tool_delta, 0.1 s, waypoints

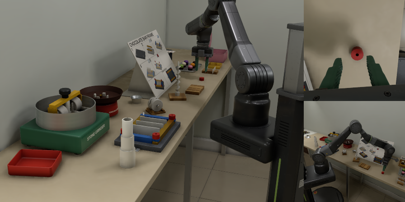R 282 574 2242, -1 100 0, 95 1 -32, 41. Base. Camera 639, 0 32 95, 100 -1 0

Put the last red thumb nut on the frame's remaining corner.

R499502506499500501500 B500500500
